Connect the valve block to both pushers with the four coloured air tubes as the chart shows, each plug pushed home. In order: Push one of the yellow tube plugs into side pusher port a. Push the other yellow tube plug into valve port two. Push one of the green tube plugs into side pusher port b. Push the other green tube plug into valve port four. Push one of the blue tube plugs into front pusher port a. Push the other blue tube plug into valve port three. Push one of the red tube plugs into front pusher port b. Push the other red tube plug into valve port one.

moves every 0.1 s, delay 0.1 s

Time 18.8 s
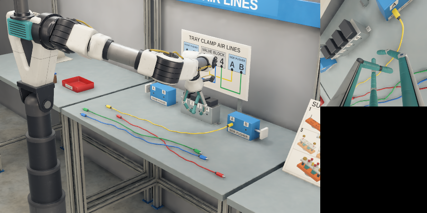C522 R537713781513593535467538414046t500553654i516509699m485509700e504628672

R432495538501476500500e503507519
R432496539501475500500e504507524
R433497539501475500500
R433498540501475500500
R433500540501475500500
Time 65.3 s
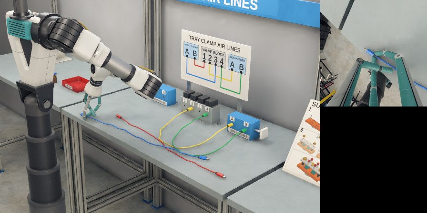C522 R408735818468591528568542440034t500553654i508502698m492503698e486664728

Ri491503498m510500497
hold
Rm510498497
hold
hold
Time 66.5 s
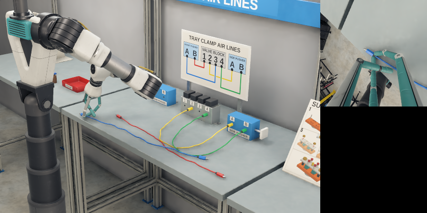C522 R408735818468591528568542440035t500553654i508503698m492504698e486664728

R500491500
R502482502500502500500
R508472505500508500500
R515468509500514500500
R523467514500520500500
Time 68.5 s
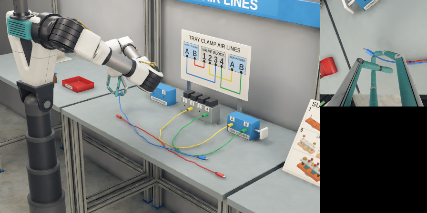C522 R452716844511591540475542413035t500553654i508503698m492504698e486658736

R534503523500527499500
R534505524500527499500
R535506525501527499500
R536508526501527499500
R536511526500526499500e486492527
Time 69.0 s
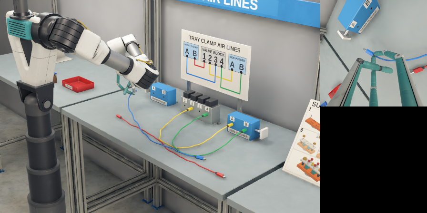C522 R467719853526591533445542428035t500553654i508503698m492504698e481658745

R535514526500524500500e489485529
R531516523500518500500e491485525
R526515519501511499500e493489519
R517512513501506499500e495493512
R510507508e499493508
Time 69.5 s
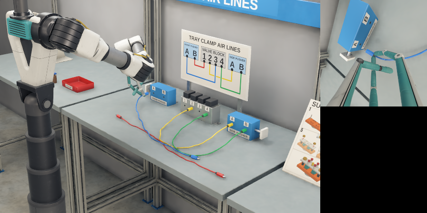C522 R480725861533591527430542442035t500553654i508503698m492504698e477653754

Re501492505
R501501502
R500500501
hold
hold
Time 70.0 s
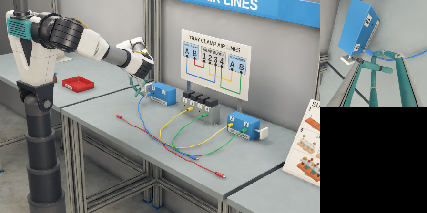C522 R481726862533590527430543443035t500553654i508503698m492504698e477651756

hold
hold
R500497501498502502500
R501495502496504504500
R502495503
R501496502
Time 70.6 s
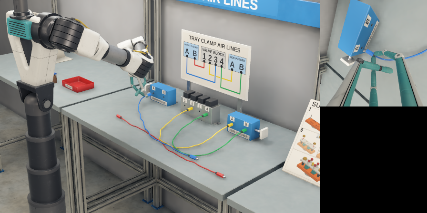C522 R482726862531592523427539444035t500553654i508503698m492504698e476650758

R501497502499501501500
R502497502
R503498504
R503498505
R505498506
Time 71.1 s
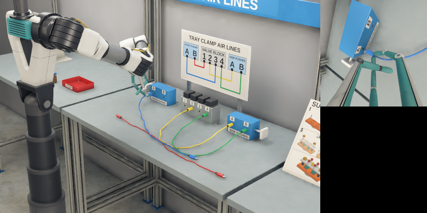C522 R483725864530593522426538444035t500553654i508503698m492504698e476649759

R506497506
R508496508
R510496509
R511495510
R511496510
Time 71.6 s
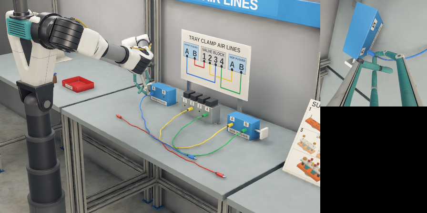C522 R486725866530593522426537444039t500553654i509509699m493510698e474647762

R511495510
R511496509i489493496
R511497508i489490496m508487496
R510497507i490487495m508485496
hold
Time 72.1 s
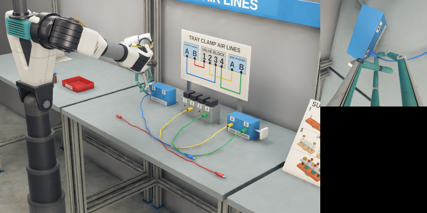C522 R488724868529593521426536444045t500553654i510514700m493515698e473646764

Ri489490496m508487496
hold
R506498504
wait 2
R501500501
R498501497
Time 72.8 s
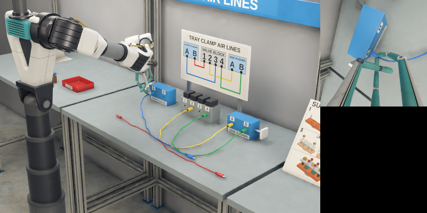C522 R488724868529593521426536444047t500553654i510516700m493517698e473646764

R494502493
R491503491
R492502492
Ri490497497m509494496
Ri490500497m510498497
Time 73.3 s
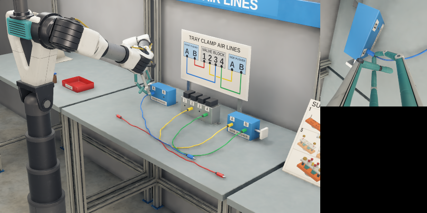C522 R486725866530593522426538444035t500553654i507505699m491506698e475648761

Ri489499496
Ri488498496
Ri487498496
Ri509505500m493504500
Ri508505499m490506500
Ri507505498m491506499
Ri506503500m496503500
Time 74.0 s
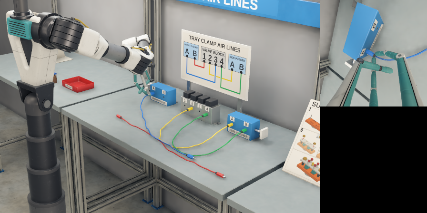C522 R486725866530593522426538444046t500553654i513509698m484510698e475648761

Ri502501502m501499501
Ri501499502m503498502
Ri499498501
hold
hold
